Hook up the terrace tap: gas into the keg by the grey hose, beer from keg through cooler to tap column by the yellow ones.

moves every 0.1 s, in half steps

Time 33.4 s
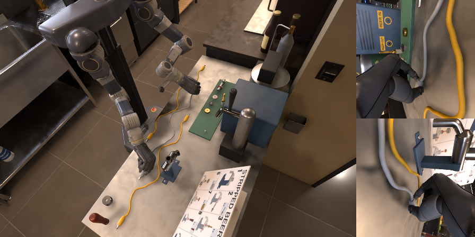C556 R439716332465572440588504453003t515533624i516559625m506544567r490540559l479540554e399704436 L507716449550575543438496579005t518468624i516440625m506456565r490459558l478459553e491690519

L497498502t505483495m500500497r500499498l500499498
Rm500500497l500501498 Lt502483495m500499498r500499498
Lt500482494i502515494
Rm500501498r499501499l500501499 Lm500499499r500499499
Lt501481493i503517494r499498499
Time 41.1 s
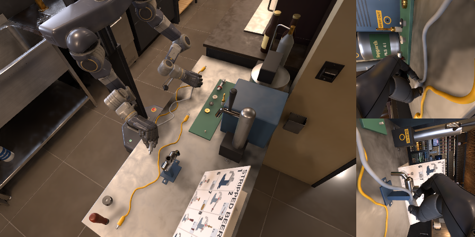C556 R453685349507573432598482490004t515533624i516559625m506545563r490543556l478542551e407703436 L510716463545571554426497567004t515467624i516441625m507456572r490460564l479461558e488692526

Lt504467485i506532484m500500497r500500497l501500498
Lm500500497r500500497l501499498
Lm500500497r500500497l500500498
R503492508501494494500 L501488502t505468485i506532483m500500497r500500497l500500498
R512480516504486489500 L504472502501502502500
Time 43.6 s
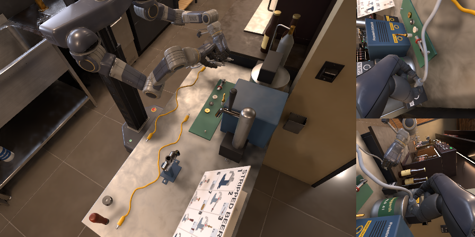C556 R527646424565576502532471590004t515533624i516559625m506545563r490543556l478542551e453675422 L552692485562579496523487597003t515466624i516441626m507455563r490457556l478459551e485673568

R588512567478498507500 L551522504491532492500
R589524558475504506500 L553528498492530489500
R591538544474512502500 L556530491490526487500
R590550527474520499500 L556534485492524489500t506468485
R580554507479522496500 L552532483494518492500
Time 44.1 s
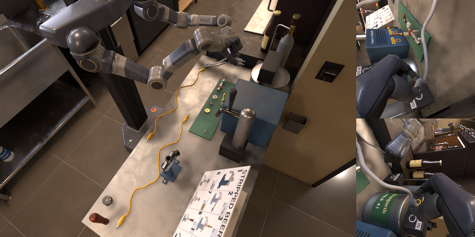C556 R554656438559577477540497591004t515533624i516559625m506545563r490543556l478542551e459666428 L570701483564571471548493588003t515466624i516441626m507455563r490457556l478459551e490675563

R567548490487520492500 L543528480495510494500
R548536481492514493500 L530518483496506495500e523494478
R533520480496508495500 L518512487
R518508487 L508504494
hold
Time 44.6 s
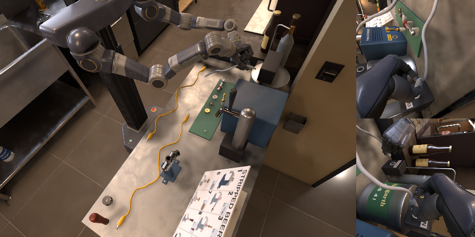C556 R565663434559574467548500588004t515533624i516559625m506545563r490543556l478542551e460664428 L577706479565569467551493586004t516466624i516441626m507455563r490457556l478459551e495674557

hold
hold
R496498498t506533485 L497498500
hold
R496498498
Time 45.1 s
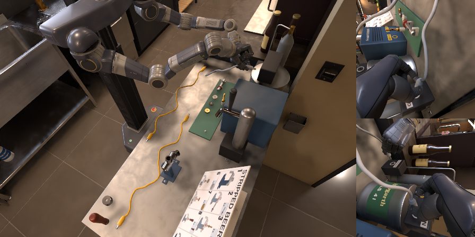C556 R565663434559573467548500588004t516533624i516559625m506545563r490543556l478542551e460664428 L577706479565569467551493586004t516466624i516441626m507455563r490457556l478459551e495674557

R495498496 L496498498
hold
hold
hold
R502498496501498502500 L505496496501500502500
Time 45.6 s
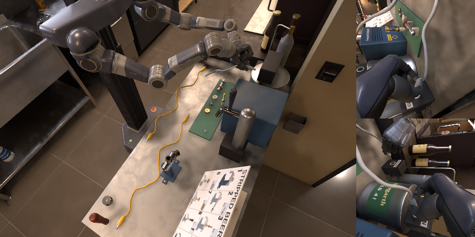C556 R565663434559574467548500588004t517533624i516559625m506545563r490543556l478542551e460665428 L577706479565569467551493586004t516466624i516441626m507455563r490457556l478459551e495674557

R507496492502498503500 L511496492504498505500
R510496490502498503500 L514496489
R510498490 L514496489
R507498492 L513496490
R506496495500500500500 L510498493t503468485
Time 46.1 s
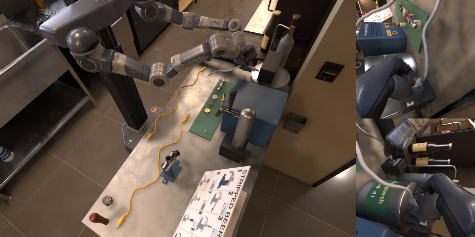C556 R569663431558575469547500588004t517533624i516559625m506545563r490543556l478542551e462660427 L582705477563571469550493586004t516466624i516441626m507455563r490457556l478459551e499672554

R506498495t503533485 L507498492
R504498495 L505498494
R504498495 L504498495
R504498495 L503496498
R500498497 L502496499
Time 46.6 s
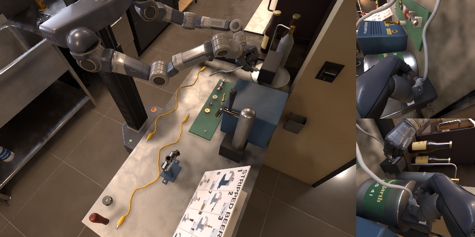C556 R570663431558575469547500588004t517533624i516559625m506545563r490543556l478542551e463658426 L583705475563571468551493586003t516466624i516441626m507455563r490457556l478459551e501671552

L502498499
hold
hold
R501500494 L505498496
R506500491 L509498496
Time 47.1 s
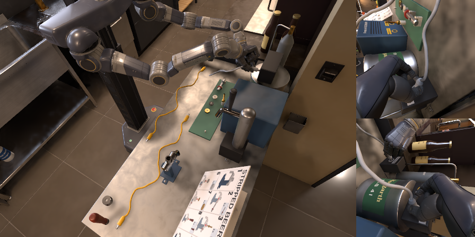C556 R571663430558575469547500588004t517533624i516559625m506545563r490543556l478542551e463657426 L583705475563571468551493586003t516466624i516441626m507455563r490457556l478459551e502671552

R508498487 L514496495502500499500
R511500484 L515496494
Rt501533485 L512498493
R504500492
R499500496 L502500499
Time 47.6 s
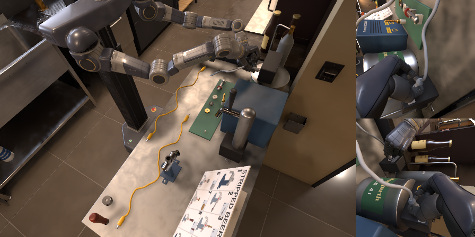C556 R572663430558575469547500589004t517533624i516559625m506545563r490543556l478542551e464655425 L585705475563571469551493586003t517466624i517441626m507455563r490457556l478459551e503669550

R496500501 L497500500
L497500500500498500500
hold
hold
hold
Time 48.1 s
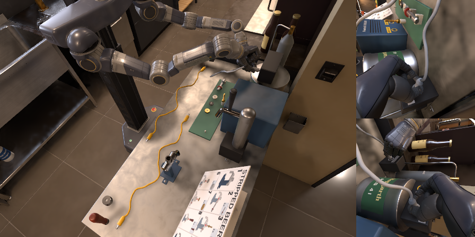C556 R572663430558575469547500588004t516533624i516559625m506545563r490543556l478542551e464656426 L584705474563571469550493586003t516466624i516441626m507455563r490457556l478459551e503670551

hold
R496498495 L503496500
R497496492 L506496501t502468485i506532484
R500498490 L507496500
R506502488 L510498497
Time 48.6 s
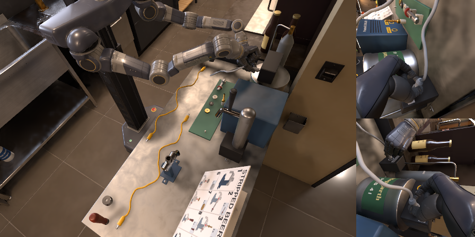C556 R572663429558575469547500589004t516533624i516559625m506545563r490543556l478542551e464656425 L585705475563571469551493586003t516466624i516440626m507455563r490457556l478459551e503670550

R507502490 L511500494
R508500494 L510500493
L510498493
R505498494 L508496494
R500498497 L503498498
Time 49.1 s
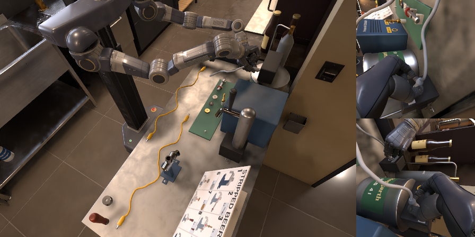C556 R572663430558575469547500588004t517533624i516559625m506545563r490543556l478542551e464655425 L585705474563572469551493586003t517466624i516441626m507455563r490457556l478459551e503669549

R496500501 L498500501
R494502502 L498500501
Lt500468485
hold
L500498500
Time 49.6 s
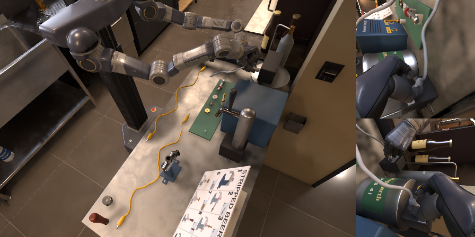C556 R572663430558575469547500588004t516533624i516559625m506545563r490543556l478542551e464656426 L584705474563571469550493586003t516466624i516440626m507455563r490457556l478459551e503670550

R497498500
hold
Rt501533485 L497498500
hold
hold
hold
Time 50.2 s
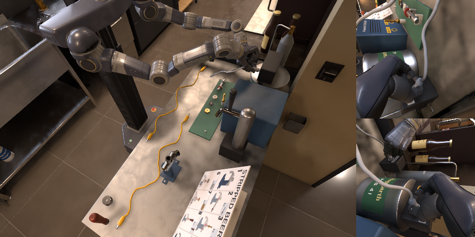C556 R572663430558575469547500588004t516533624i516559625m506545563r490543556l478542551e464656426 L584706474563571469550493586003t515466624i516440626m507455563r490457556l478459551e502670551

Rt501521492i504480492 Lt500480493i504521492
Rt500504499i501496499 Lt500496499i501504499
Rt500499500i499501500 Lt500501500i500499500
R496498501t500498500i498502500 Lt500502500i499498500
Rt500497500i499503500 Lt500503499i499497499
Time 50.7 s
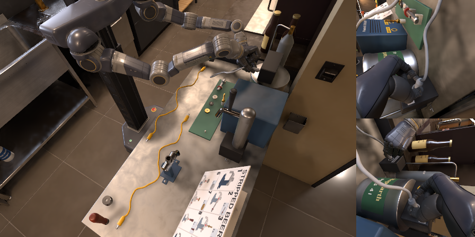C556 R572663430558575469547500588008t516530624i516561626m506545563r490543556l478542551e464656426 L584706475563571469550493586007t516469624i516438626m507455563r490457556l478459551e502670551

Rt499495500i499506500m500500502r500499501l500499501 Lt500505499i499495499m500500502r500501501l500501501
Rt499495500r500499502l500500503 Lt500506500i499494499m500500504r500501502l501502503
Rt499497500m500499507r500498506l500499504 Lt499504501i499496500m500501504r500502506l500502505
Rm500499504r500499504l501497504 Lm500501507r500501504l500501503
Rt500501500m500499507r500497505l501498505 Lr500503504l500500502
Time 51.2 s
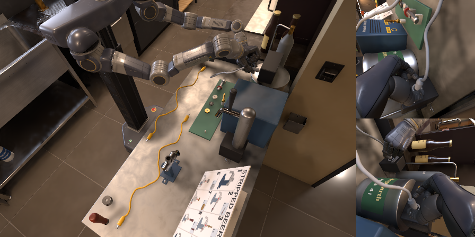C556 R572663430558575469547500588015t515525624i515567626m506544568r490541561l478539556e464656426 L584706475563571469550493586015t515475625i515432625m507456569r490459561l478461555e502670551

R494498499m500500505r500498504 L496496501t500499500i500501500m499499504r500501505l501500502
R490494503498504497500m500500505 L492494503m499500502
R480490507497506492500r500500502l500500502 L486490511m500500502
R468484511497504492500m500500502 L476484521501500502500m500500502l500500502
R462484506r500501501 L474482529m500500502r500500501
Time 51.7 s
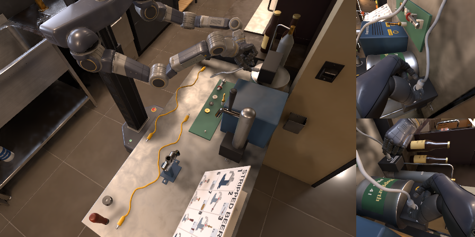C556 R567660431560572466550500587014t515526624i515567626m507543574r490539565l478539559e462662427 L581703478563572469550493586014t515474625i515432625m506456573r490460565l479461558e500671553

R462490493r500501501 L484488532l500500502
R468502484r500501501 L494500529
R480514487 L498512517
R490518493 L498518507
R496514495 L500514503
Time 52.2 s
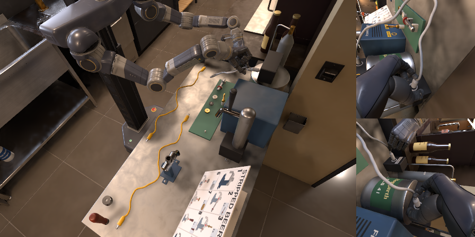C556 R562662429560572466550500587014t515526624i515567626m507543574r490540566l478539560e458668426 L580705483563572469550493586014t515474625i515432625m506457574r490460566l479461559e497673556

R500508497 L502508499
L505504496
L510500493
L516498491
L519496488
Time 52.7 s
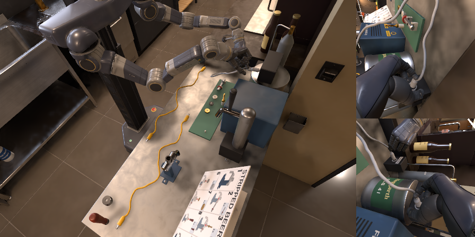C556 R562663429560572466550500587014t515526624i515567626m507543574r490540566l478539560e458668426 L581706482562572469551493586013t515474625i516435625m506457574r490460566l479461559e499672554

L522494489i499498501
Ri501500499 L525494486
L525494484i498496502e517486490
L525492484i497494502
Ri500501500 L526490485i497492502
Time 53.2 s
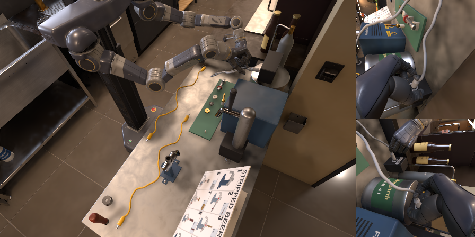C556 R561663430560572466550500587013t515526624i516566625m507544574r490540566l478539560e458668426 L582705481560574469552493585011t515474625i518438624m506456574r490460566l479461559e501670553

L526488488i496491502
L527488490i495489502
Ri499502501 L527492492i494488503
L528494491i494488502
L528498491i493488502
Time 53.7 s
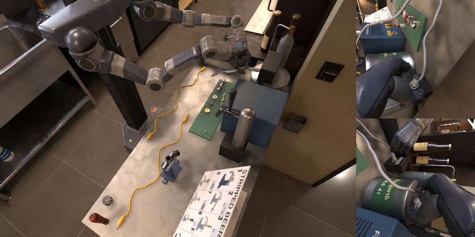C556 R561663429560572466550500587014t515526624i515567625m507544574r490540566l478539560e458668426 L583704482560574469552493585013t515473625i518435625m506456574r490460566l479461559e502669553

L528502487
L526502485i492490501
L524502482i492490501
L524502479i491490501
hold
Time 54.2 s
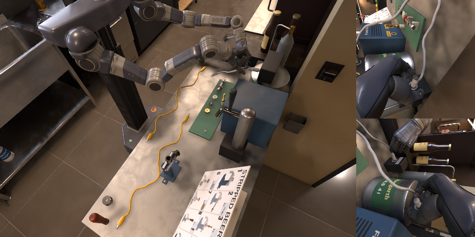C556 R561663429560572466550500587014t515526624i515568626m507544574r490540566l478539560e458668426 L582705482560574469553493585013t515474625i516435625m506456574r490460566l479461559e502670553

L527500482i491488501
Li492489501
Ri499500500
Li492488501
Li492488501
R505506494 Li492488501
R510508493 Li492487501
